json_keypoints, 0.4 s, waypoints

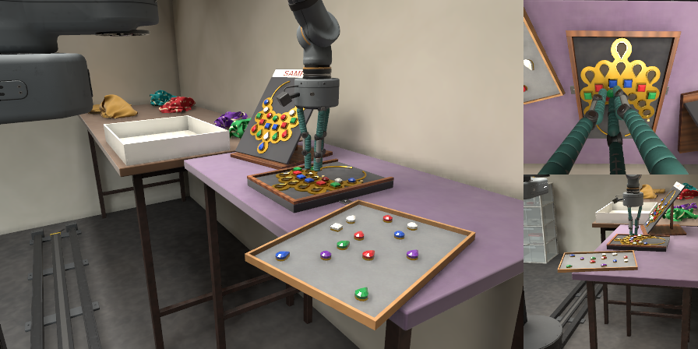R 634 65 70, -2 0 -100, -68 73 1, 16. Camera 98 -652 325, 46 84 -30, 87 -49 -3
{"arm": {"points": [636.5, 65.1, 190.4, 646.6, 51.8, 70.2, 622.0, 78.4, 70.7]}}

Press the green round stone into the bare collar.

{"arm": {"points": [653.3, 87.1, 180.1, 661.9, 75.9, 60.0, 642.2, 98.2, 60.2]}}
